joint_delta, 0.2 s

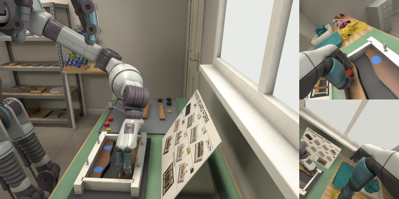R joints 74 94 -43 125 -96 76 -146, 498 -461 532, 0 0 -100, 100 0 0, 119, tips 21 -14 152, 30 130 154, 6 130 155. L joints 67 10 -83 79 77 -51 -30, 582 -253 63, -1 0 -100, 2 100 0, 29, tips 21 -33 153, 34 -83 155, 8 -83 154. Torso joints 560. Base. Camera 699 -873 561, -5 93 -36, 100 5 -1

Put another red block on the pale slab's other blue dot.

Rt500500500 L503501502505500497504499t500500500i500501500m500500500 B500500500
